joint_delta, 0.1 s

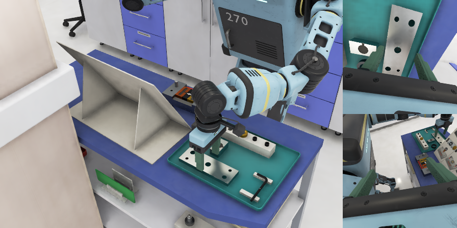R joints 55 60 21 135 -44 86 -12, 261 -233 350, 8 88 -46, 100 -8 3, 110. L joints 98 19 -68 52 -111 96 122, 648 210 48, 1 0 -100, 100 4 1, 68. Torso joints 455. Base. Camera 1270 663 839, -57 -53 -63, -65 76 -6

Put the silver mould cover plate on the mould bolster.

L492497497498499495496500 B500500500
